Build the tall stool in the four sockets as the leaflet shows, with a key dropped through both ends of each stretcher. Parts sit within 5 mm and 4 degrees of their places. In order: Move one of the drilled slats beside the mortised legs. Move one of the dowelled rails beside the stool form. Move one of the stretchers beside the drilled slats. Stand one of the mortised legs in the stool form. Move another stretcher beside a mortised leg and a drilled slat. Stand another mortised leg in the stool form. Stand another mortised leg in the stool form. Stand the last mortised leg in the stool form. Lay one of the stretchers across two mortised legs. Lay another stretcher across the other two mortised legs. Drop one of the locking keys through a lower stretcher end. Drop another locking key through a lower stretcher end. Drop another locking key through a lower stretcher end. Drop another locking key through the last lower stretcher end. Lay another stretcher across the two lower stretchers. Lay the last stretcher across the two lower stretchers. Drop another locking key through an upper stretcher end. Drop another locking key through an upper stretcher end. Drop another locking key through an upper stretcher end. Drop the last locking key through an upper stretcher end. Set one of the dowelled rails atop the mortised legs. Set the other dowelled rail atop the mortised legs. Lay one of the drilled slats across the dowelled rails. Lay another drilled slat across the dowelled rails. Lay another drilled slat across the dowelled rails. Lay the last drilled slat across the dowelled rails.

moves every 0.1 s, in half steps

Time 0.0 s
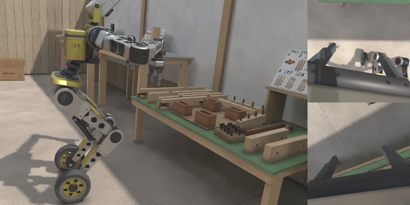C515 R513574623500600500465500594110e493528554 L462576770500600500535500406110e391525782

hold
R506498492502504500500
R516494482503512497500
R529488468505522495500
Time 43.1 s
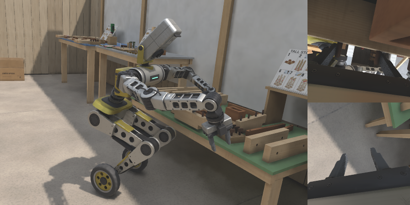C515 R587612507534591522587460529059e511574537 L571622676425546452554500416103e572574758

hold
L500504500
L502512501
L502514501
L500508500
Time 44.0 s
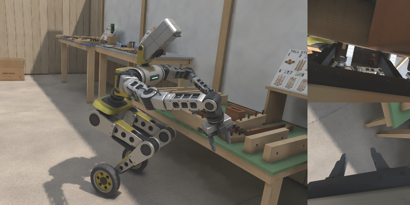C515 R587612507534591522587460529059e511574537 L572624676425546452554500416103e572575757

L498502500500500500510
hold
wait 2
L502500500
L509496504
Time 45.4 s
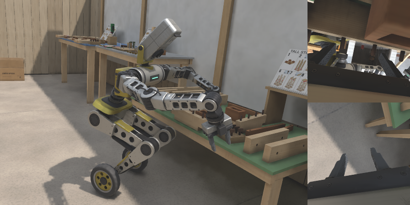C515 R587612507534591522587460529059e511574537 L579620681425546452554500416110e572574757

L532494529499492488500
L550490545497486480500
L561488555498484476460
L567486560499482473460
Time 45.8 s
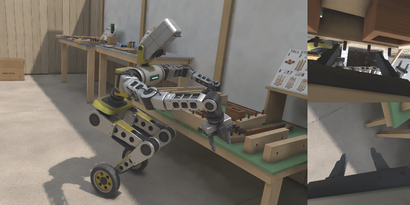C515 R587612507534591522587460529059e511574537 L591618691439556444562490422077e567572762

L567486560499482473460
L567486560498482474470
L567486562498482474500
L569486561499482473500
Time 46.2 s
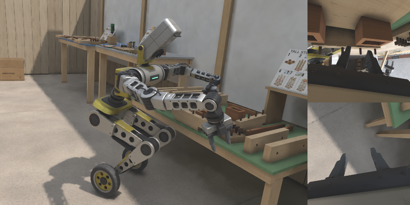C515 R587612507534591522587460529059e511574537 L605615705459565436569476432040e561569765

L566486558499484473500
L555486548499486478500
L540490537498488484500
L521496519500494492500
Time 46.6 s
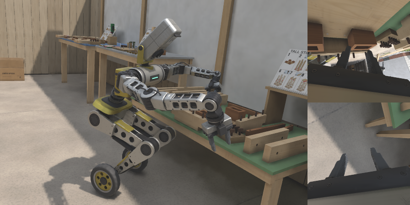C515 R587612507534591522587460529059e511574537 L616612714475569432571465439040e559569767

L508498506
hold
hold
hold
B500500494
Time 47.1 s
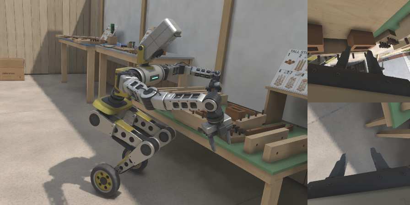C515 R587612507534591522587460529059e511574537 L616612714476570433571465438040e559569766

B500500484
B500500472
R498500499 L500500498 B500500462
B500500452
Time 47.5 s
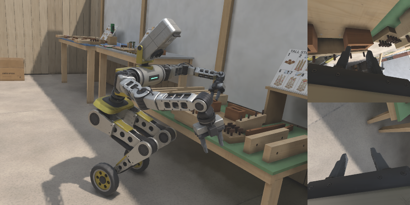C515 R576612500536591519589460522059e502574535 L620612704470570435566465433040e567569761

R498500499 L500500498 B500500443
B500500435
L501500498 B500500429
B500500425
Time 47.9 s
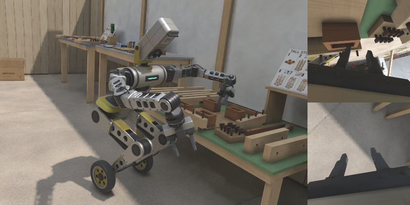C515 R544612486539591512592460505059e478574535 L627612678459570441552465422040e586569744

R498500500 B500500422
B500500421
B500500422
B500500425
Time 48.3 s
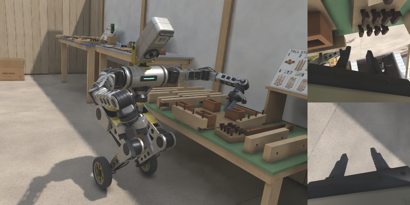C515 R502612477541591502590460483059e450574541 L628612645446570453532465412040e603569718

B500500429
B500500434
B500500442
R502500500 L500500502 B500500451
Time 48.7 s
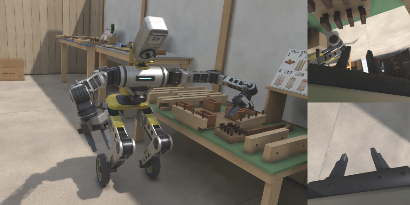C515 R466612478540591494585460466059e427574550 L623612617438570465514466407040e613569694

B500500460
R502500500 B500500471
R502500500 B500500482
R504500499 L501500504 B501500494
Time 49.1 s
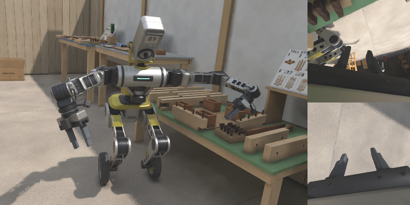C515 R450612481540591491582460458059e418574556 L619612605435570470506465406040e616569682

B507500508
B517500523
R502502500 B529501537
B539502549
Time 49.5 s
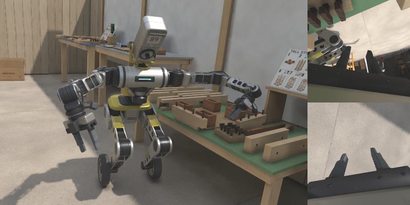C515 R463611473540591493584460463059e427574546 L624612607437570466511465407040e616569684

R504500499 L502502501 B547502559
B553503567
R502500500 B557504572
B558504574
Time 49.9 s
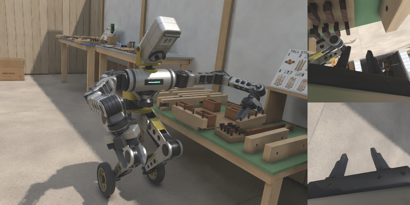C515 R509611451541591501590460480059e459574516 L640612615444570455529465411040e617569688

L500500500500498500500 B556504572
R500500500 B553503567
B547503560
B538502550
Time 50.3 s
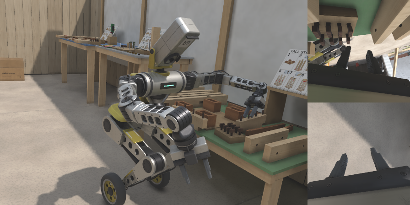C515 R559612438539591509592461498059e497574492 L654612625455570444547465419040e617568693

B528501537
R498498499 B517500523
R496500499 L500500498500502500500 B507500509
R496498499 L499500496
